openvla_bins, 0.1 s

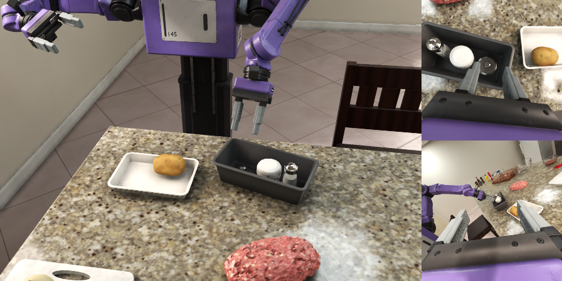R -397 -288 1103, 84 35 -41, -51 76 -41, 94. L 88 -33 1038, -21 98 4, -91 -21 35, 45. Camera 703, -2 -82 -57

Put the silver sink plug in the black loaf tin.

128 128 128 128 128 128 255 130 113 133 128 128 128 232
